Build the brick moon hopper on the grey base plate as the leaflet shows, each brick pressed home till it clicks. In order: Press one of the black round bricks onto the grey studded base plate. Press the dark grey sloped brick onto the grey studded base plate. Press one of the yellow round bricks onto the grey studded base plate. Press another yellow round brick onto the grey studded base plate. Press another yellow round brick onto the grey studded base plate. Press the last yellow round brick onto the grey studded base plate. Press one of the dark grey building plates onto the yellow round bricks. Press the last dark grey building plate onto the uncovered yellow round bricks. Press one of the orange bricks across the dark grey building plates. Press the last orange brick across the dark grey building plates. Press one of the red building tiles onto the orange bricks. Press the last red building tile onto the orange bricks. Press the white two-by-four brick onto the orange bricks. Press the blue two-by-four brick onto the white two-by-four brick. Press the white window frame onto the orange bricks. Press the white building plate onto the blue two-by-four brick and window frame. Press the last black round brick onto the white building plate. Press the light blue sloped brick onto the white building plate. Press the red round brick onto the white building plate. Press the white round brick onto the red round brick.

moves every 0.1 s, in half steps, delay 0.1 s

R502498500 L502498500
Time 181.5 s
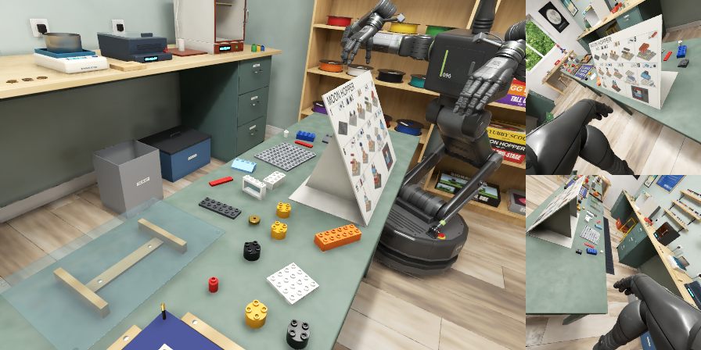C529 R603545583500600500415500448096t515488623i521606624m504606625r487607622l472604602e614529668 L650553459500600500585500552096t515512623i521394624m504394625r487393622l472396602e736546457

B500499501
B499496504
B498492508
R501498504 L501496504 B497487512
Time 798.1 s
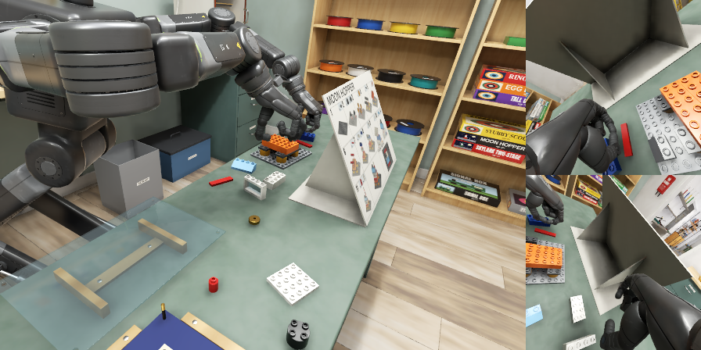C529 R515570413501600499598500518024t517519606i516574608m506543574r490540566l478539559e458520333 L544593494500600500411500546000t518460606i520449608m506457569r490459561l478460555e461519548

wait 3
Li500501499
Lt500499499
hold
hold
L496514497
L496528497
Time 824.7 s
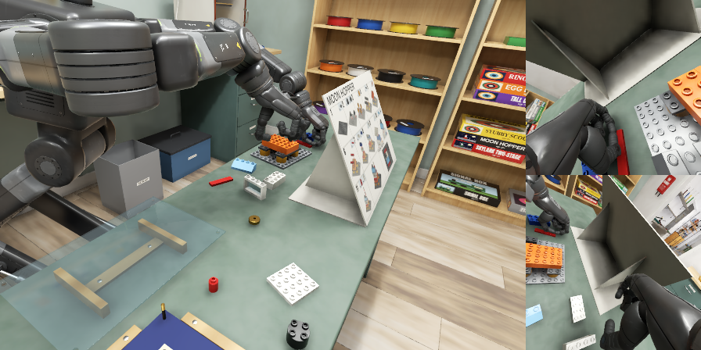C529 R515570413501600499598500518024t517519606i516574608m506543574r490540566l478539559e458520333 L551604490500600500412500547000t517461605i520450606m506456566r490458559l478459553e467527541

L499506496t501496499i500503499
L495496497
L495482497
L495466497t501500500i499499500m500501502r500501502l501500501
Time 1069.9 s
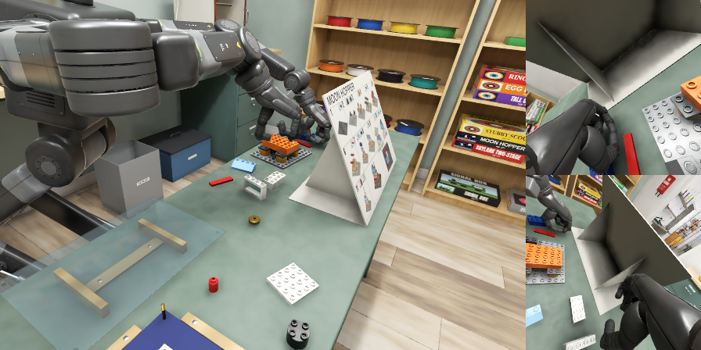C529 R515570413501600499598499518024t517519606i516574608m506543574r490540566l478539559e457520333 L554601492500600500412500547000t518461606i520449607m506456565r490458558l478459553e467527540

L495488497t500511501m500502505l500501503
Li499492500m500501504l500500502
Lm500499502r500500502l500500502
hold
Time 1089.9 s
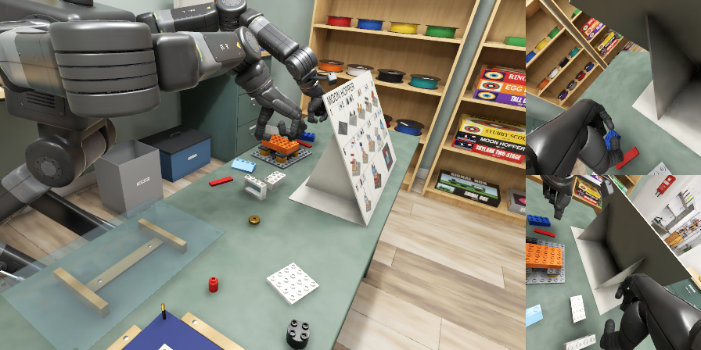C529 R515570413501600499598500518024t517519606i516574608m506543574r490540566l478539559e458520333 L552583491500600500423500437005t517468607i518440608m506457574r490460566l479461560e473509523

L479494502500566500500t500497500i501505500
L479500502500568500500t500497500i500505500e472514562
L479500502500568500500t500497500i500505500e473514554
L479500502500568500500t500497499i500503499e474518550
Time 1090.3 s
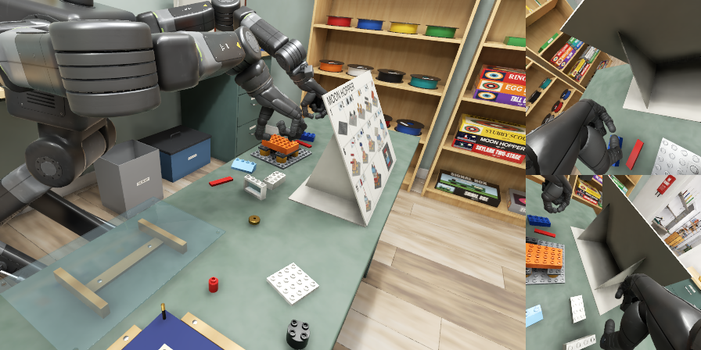C529 R515570413501600499598500518024t517519606i516574608m506543574r490540566l478539559e458520333 L548581492500600500403500477000t517465607i519446608m506457574r490460566l479461560e466508536

L479502502498566500500t500497499e477524544
L481502502498564500500t500496500
L481502502500562498500t500496500
L484516501500550498500t500496500
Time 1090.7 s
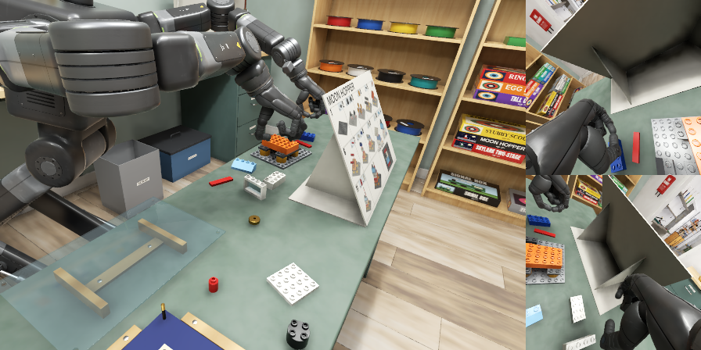C529 R515570413501600499598499518024t517519606i516574608m506543574r490540566l478539559e457520333 L545581493500600500403500523000t517461606i519448608m506457574r490460566l479461560e461510546

L488530500500534500500t500499499i500502499l500500499
L492548498500518500500t501499498i501504498m500500498r500500498l500499498
L494558499m500500497r500500497l501500497
L495550497m500500497r500500497l501500497e512530492
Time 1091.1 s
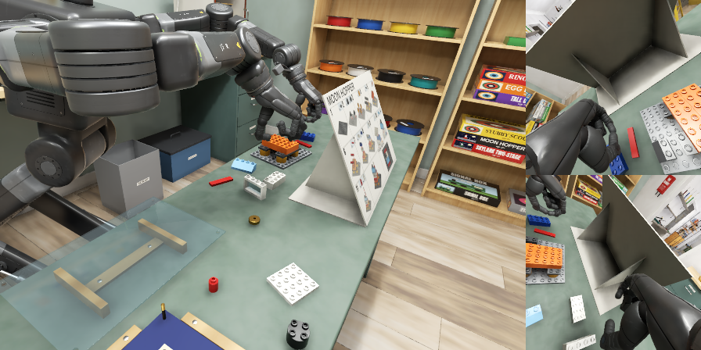C529 R515570413501600499598500518024t517519606i516574608m506543574r490540566l478539559e457520333 L543586494500600500412500547000t517460606i519448608m506457574r490460565l479461559e459516549

L495532497t500498499i500502499m500500497r500500498l500500498e510518492
L495514497500500500500m500500497r500499498
Ll500499499
Ll500499499
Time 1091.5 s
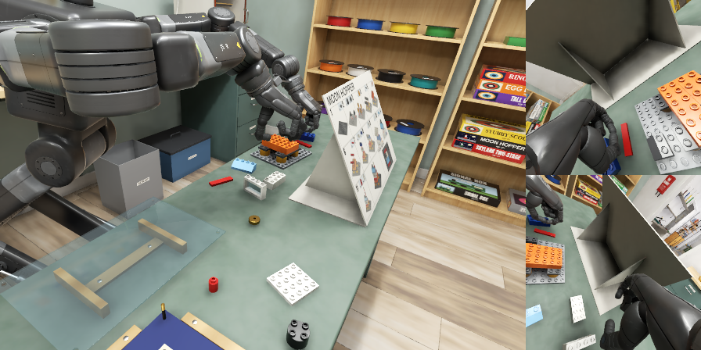C529 R515570413501600499598500518024t517519606i516574608m506543574r490540566l478539559e458520333 L543593494500600500412501548000t518461606i519449608m506457570r490460562l479461556e461519549

hold
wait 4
L495512495
L497526495
L496540497
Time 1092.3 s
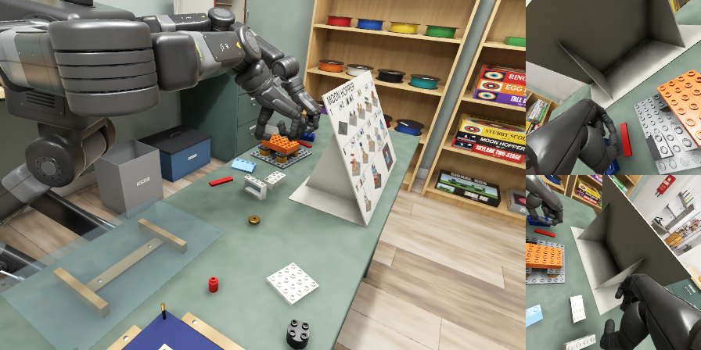C529 R515570413501600499598499518024t517519606i516574608m506543574r490540566l478539559e458520333 L543595494500600499412501548000t517461606i519449608m507457569r490459561l479460555e461519549

L496542497t500498499i500501499
L495538497
L495528497
L495522497
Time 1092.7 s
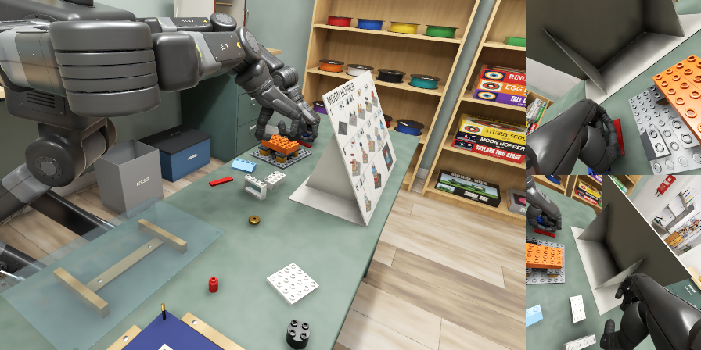C529 R515570413501600499598500518024t517519606i516574608m506543574r490540566l478539559e458520333 L543602494500600500412500548000t517461606i519449607m507457569r490459561l479460555e462523548

L495518497
L499512496
L503510495t501497499i501502500
L516510493i501502500m500499498r499499498l500500499
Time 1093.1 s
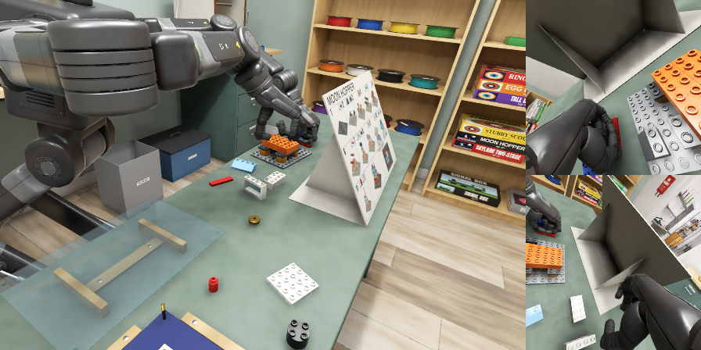C529 R515570413501600499598499518024t517519606i516574608m506543574r490540566l478539559e457520333 L544604493501600499412501548000t517461605i520450606m507457568r490459561l479460555e462525547

L529510489l500499498
L533510488t501496499i500502499m500500497r500499497e525524464
L533508488t500496499m500500498l500499498e526524462
L524508491
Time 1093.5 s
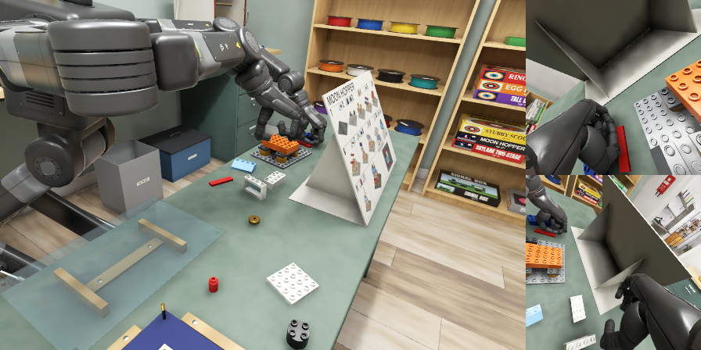C529 R515570413501600499598500518024t517519606i516574608m506543574r490540566l478539559e458520333 L550604492500600499412501548000t518461605i520450606m507456566r490458558l478459553e466527543

L512506492i500503499
hold
L497496495
L496486497m500500499
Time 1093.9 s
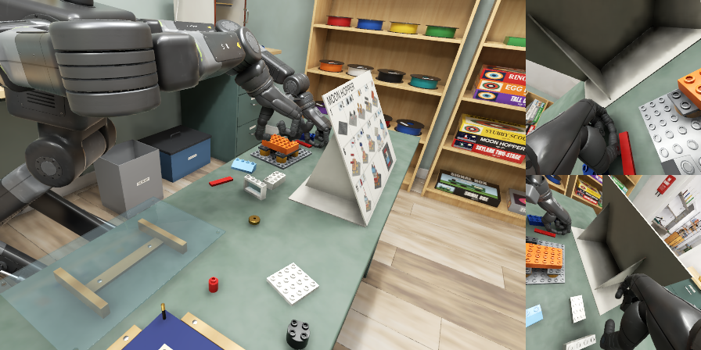C529 R515570413501600499598499518024t517519606i516574608m506543574r490540566l478539559e458520333 L553606491500600499412500548000t517460606i520450607m507456565r490458558l478459552e468528539

L496474497
L495462497t501500500i500498500m500500502r500500501l501501501
L495460497t500507501i498489501r500501502l501501504
L495472497t500511501i498484501m500501509r500502506l501502506
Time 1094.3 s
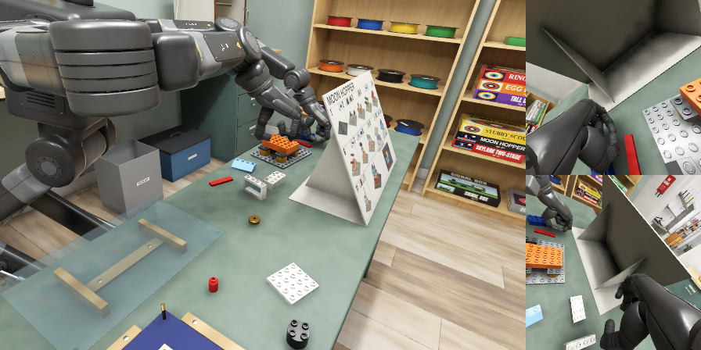C529 R515570413501600499598499518024t517519606i516574608m506543574r490540566l478539559e458520333 L554600491500600500412501548000t518461606i520448607m507456566r490458558l478459553e467526540

Lt500512500i498486500r500500504l500501503
Lt500508500r500500504l500500502
Lm500499502l500500502
Lt500501500r500501503
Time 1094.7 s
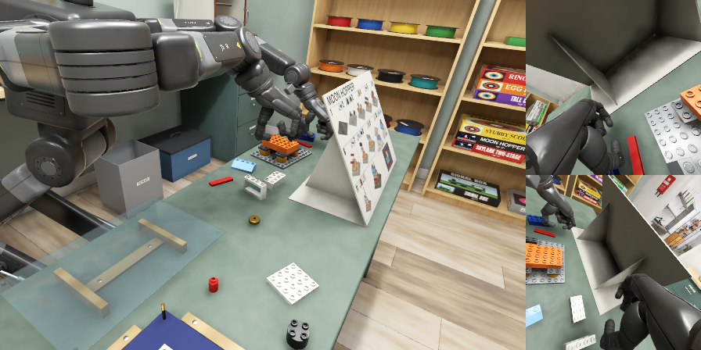C529 R515570413501600499598500518024t517519606i516574608m506543574r490540566l478539559e457520333 L554598491500600500412500548013t517473606i517433608m507457574r490459564l479460558e467525541

L495496497
L495488497
L496474497500494500500
L496456497500486500500e501476494
L495452497502472500500
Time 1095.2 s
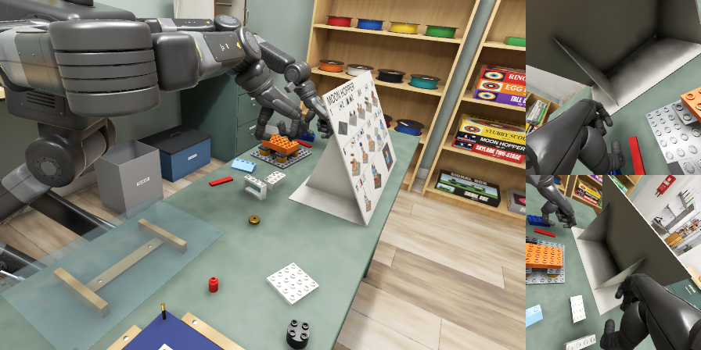C529 R515570413501600499598500518024t517519606i516574608m506543574r490540566l478539559e457520333 L554595491500600499411501546014t518474606i517432608m507456574r491460566l479461559e467524541

L493460495502456500500
L493478496502444500500
L495490497500436500500
L496498497500434500500e516504473
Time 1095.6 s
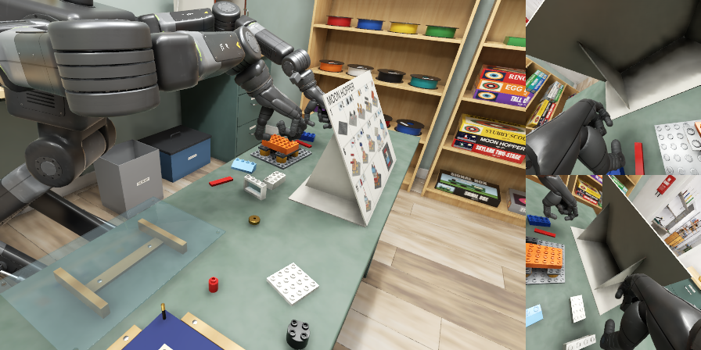C529 R515570413501600499598499518024t517519606i516574608m506543574r490540566l478539559e457520333 L553587491500600500402500521014t518474606i517432608m507456574r491460566l479461559e467513539

L495500497500432500500
L495502497500432500500
L495500497500432500500
L495500497500432500500e525506444
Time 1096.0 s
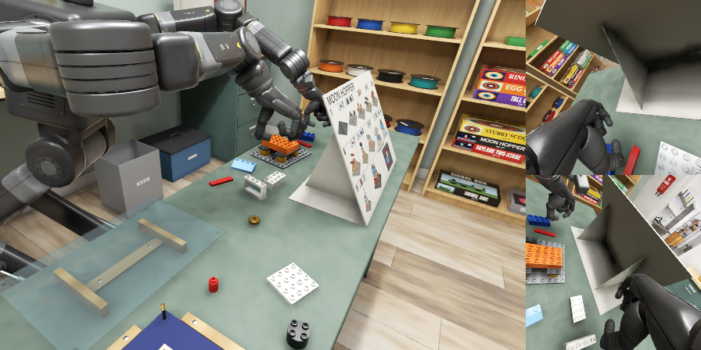C529 R515570413501600499598500518024t517519606i516574608m506543574r490540566l478539559e458520333 L553587491500600500403500475014t518474606i517432608m507456574r491460566l479461559e470512533

L495502497500436500500
L496500497502446500500
L495504497502460500500
L496508499500474500500
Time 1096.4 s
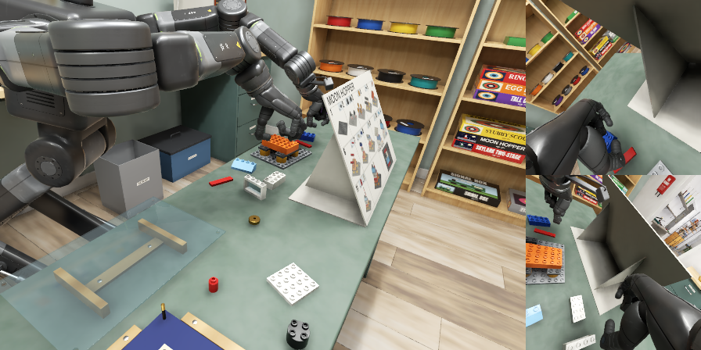C529 R515570413501600499598499518024t517519606i516574608m506543574r490540566l478539559e458520333 L553587491500600500423500436014t518474606i517432608m507456574r491460566l479461559e474512522

L496518499
L496520499500496500500
L496518497
L496510497
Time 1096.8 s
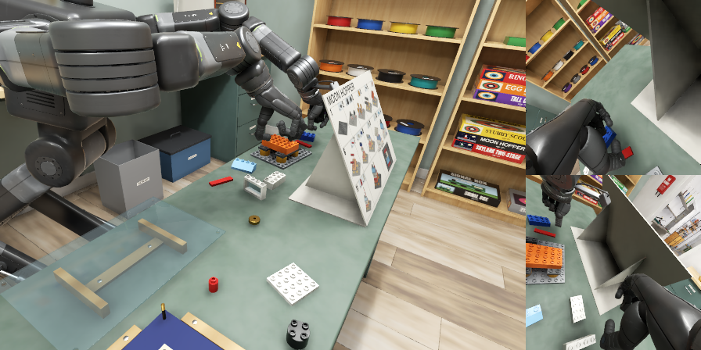C529 R515570413501600499598500518024t517519606i516574608m506543574r490540566l478539559e458520333 L553590491500600500431500427014t518474606i517432608m507456574r491460566l479461559e475514519

hold
hold
hold
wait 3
L498492500t500495500i500505500
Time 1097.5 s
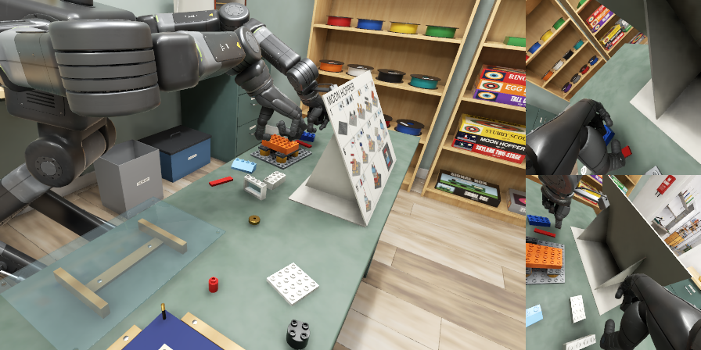C529 R515570413501600499598500518024t517519606i516574608m506543574r490540566l478539559e458520333 L553591491500600500431500427014t518474606i517432608m507456574r491460566l479461559e475515519

L496482499500502500500
L494464499500510500500i501505500e495482507
L490452498500520500500i501505500
L488454500500536500500t500499500i501505500
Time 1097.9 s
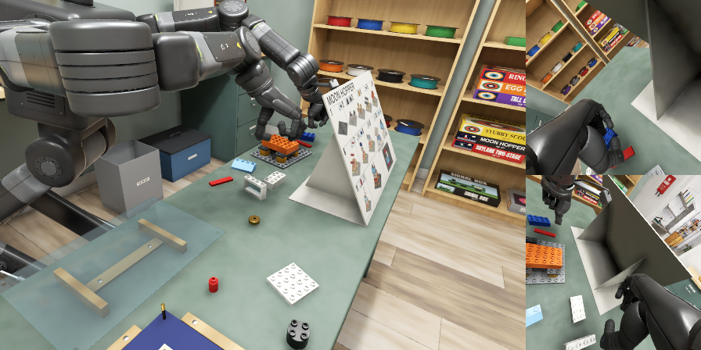C529 R515570413501600499598500518024t517519606i516574608m506543574r490540566l478539559e458520333 L552586491500600500428500430007t518469606i518437608m507456574r491460566l479461559e475513520

L485470501500550500500t500498500i500505500
L483486505500562500500t500497500i500505500
L481496504500566500500t500496500i500505500e471508566
L479500502500568500500i501505500e472512560
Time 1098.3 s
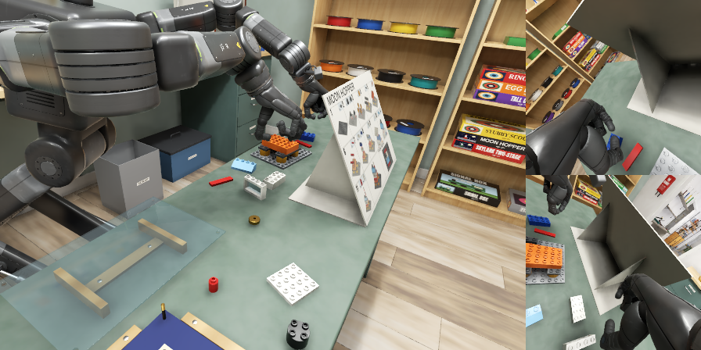C529 R515570413501600499598500518024t517519606i516574608m506543574r490540566l478539559e458520333 L550581492500600500408500460001t517466607i518444608m507456574r491460566l479461559e470508530

L479500502500568500500t500497500i501505500e473514554
L481500502500568500500t500497500e474520550
L481502502500568500500t500497500e477526544
L481500502498564500500t500496500e480532539
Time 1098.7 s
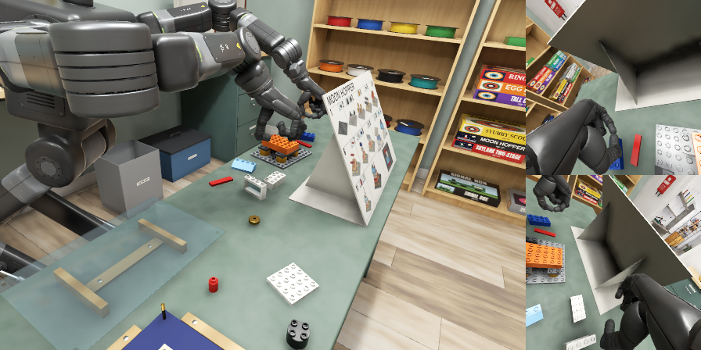C529 R515570413500600499598500518024t517519606i516574608m506543574r490540566l478539559e458520333 L546581493500600500400500507000t518463607i520449608m507456574r491460566l479461559e463509542

L481504502500560500500t500495500e486534530
L483514503500548500500t500499499i500501499e494536519
L488528500500534500500t500498498i500503498m500500499r500500499l500500499
L492546498500518500500m500500497r500500497l500500498
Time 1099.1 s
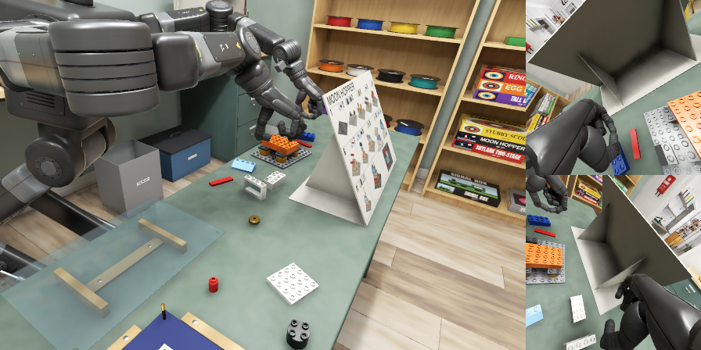C529 R515570413501600499598500518024t517519606i516574608m506543574r490540566l478539559e458520333 L544582494500600500410500543000t517461607i519448608m507456574r491460566l479461559e459513549

L494558499l500500497
L495552497500502500500m500500497r500500497
L495532497m500500497l501499498
L495514497r499499498
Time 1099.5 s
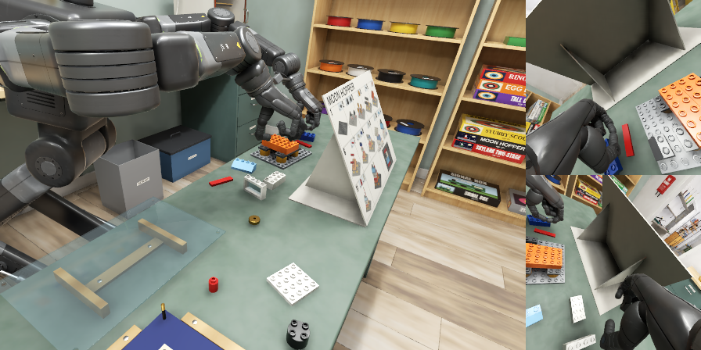C529 R515570413501600499598500518024t517519606i516574608m506543574r490540566l478539559e458520333 L544592494500600500412500548000t517461606i519449608m507456571r491460562l478461556e460519549

hold
Ll500500499
hold
Lm500500499
Li500502499
hold
hold
Li500501499
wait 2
L496514497
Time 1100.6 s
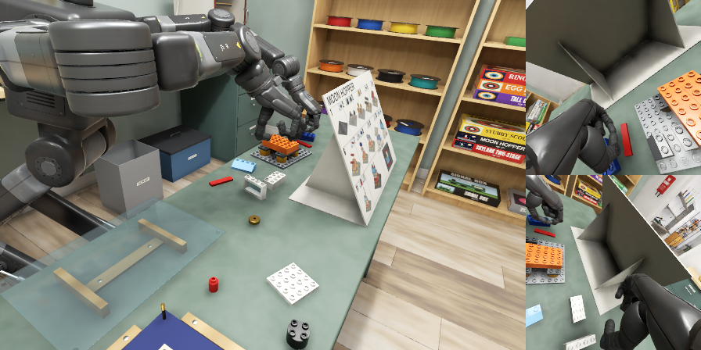C529 R515570413501600499598500518024t517519606i516574608m506543574r490540566l478539559e458520333 L543593494500600500412500548000t517461606i519449608m507456568r490459561l479460555e460520549

L496528497
L496540497e513524488
L495542497
L495536495
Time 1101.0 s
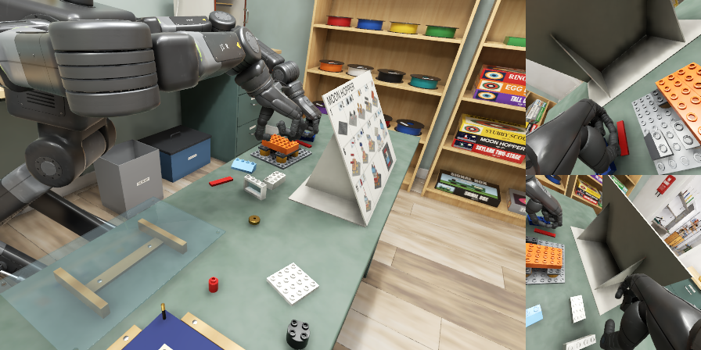C529 R515570413501600499598500518024t517519606i516574608m506543574r490540566l478539559e458520333 L544599494500600500412500548000t517461606i519449608m507456568r490459561l479460555e461522548

L495530497
L495522497
L495518497
L499512496
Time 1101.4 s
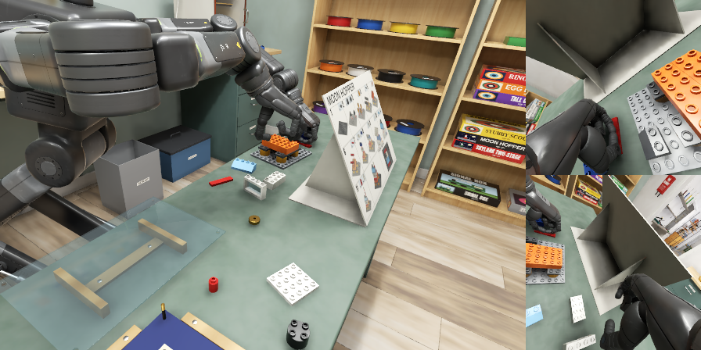C529 R515570413501600499598499518024t517519606i516574608m506543574r490540566l478539559e458520333 L544604494500600499412500548000t517461606i519449607m507456568r490459561l479460555e462525547

L503510495i501502499
L516510491t501496498i501502499m500500499r500499498l500500499
L529510489m500500498l500499498
L535510489i500503500m500500497r500499498
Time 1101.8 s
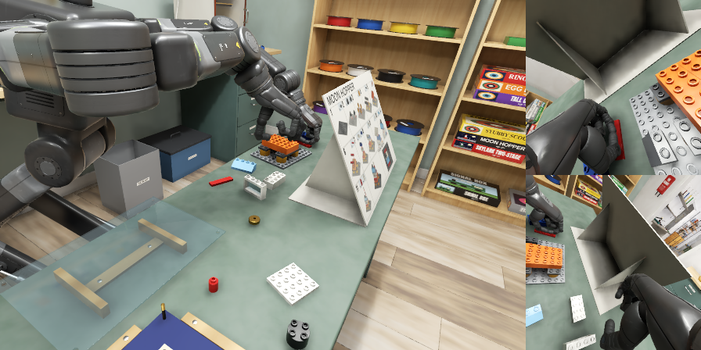C529 R515570413501600499598499518024t517519606i516574608m506543574r490540566l478539559e458520333 L547604493500600499412501548000t517461605i520450606m507456567r490459560l478460554e464526546

L533508488r500499498
L522508490
L512500492i500503498l500500499
L501498496
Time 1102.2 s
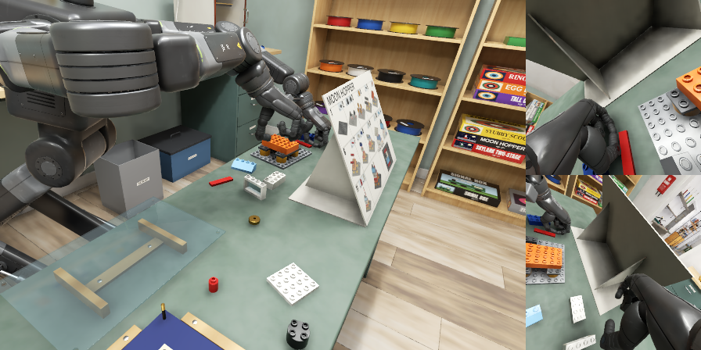C529 R515570413500600499598500518024t517519606i516574608m506543574r490540566l478539559e458520333 L553606491500600499412500548000t518461606i520450607m507456565r490458558l478459553e467529540

L497496495
L497488495
L496476497e503494495
L495462497t500500499i500498500m500500502r500501502l501500501e500488498
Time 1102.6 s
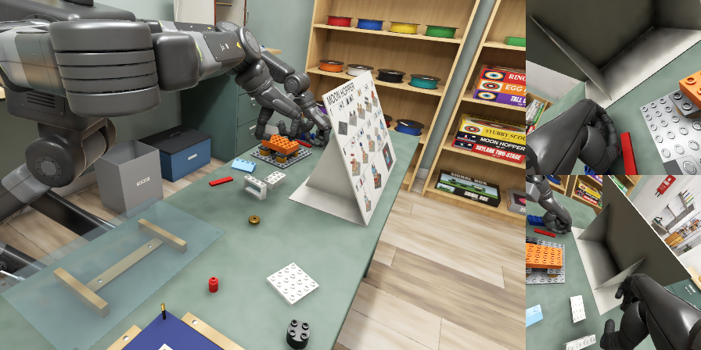C529 R515570413501600499598500518024t517519606i516574608m506543574r490540566l478539559e458520333 L554604491500600499412500548000t518461606i519450607m507456565r490458558l478459552e468529540

L495458497t500507501i499489501m499500505r500502503l500500503
L495470497t500511502i498484501m500502506r500502507l500501504
Lt500511501i498486500m500502505r500501506l500501503
Lt500507500m500500505
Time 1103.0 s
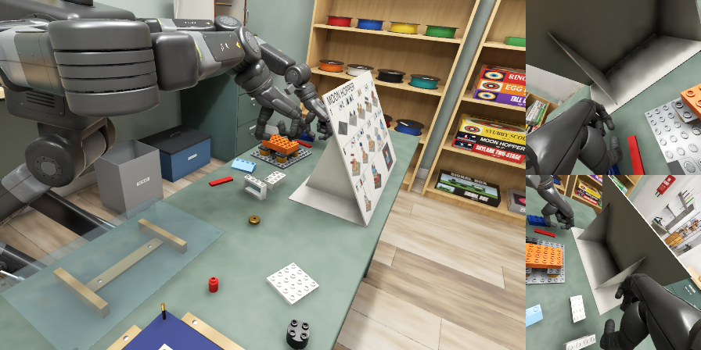C529 R515570413501600499598499518024t517519606i516574608m506543574r490540566l478539559e457520333 L554598491500600500412500548006t517469607i518437608m507457570r490460563l478459556e467525540

Lr500500502l500500502
Li500499500
L495496497
L496490497l501500501
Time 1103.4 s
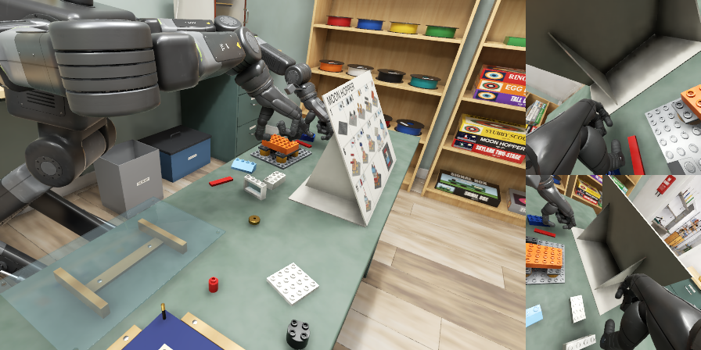C529 R515570413501600499598500518024t517519606i516574608m506543574r490540566l478539559e457520333 L554598491500600500412500548014t518473607i517432607m506457574r490460566l478460558e467525540

L496474497500494500500
L495456497500486500500
L495450497502472500500l500501501
L495460497502456500500e503456482
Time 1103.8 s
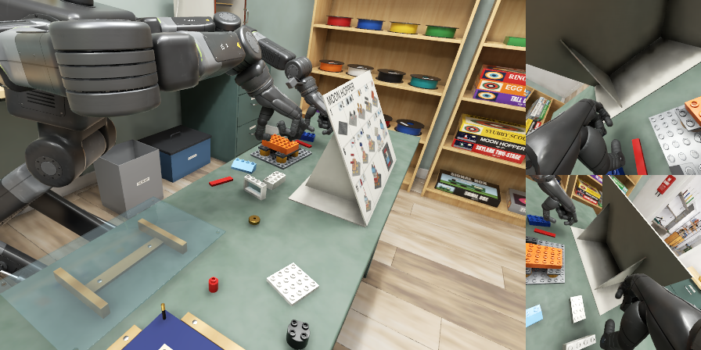C529 R515570413501600499598500518024t517519606i516574608m506543574r490540566l478539559e457520333 L554591491500600499409500542014t518473607i517432607m506457574r490460566l479460558e467522541

L495478497502442500500
L495490497500436500500
L495498497500432500500e518502469
L495500497500430500500
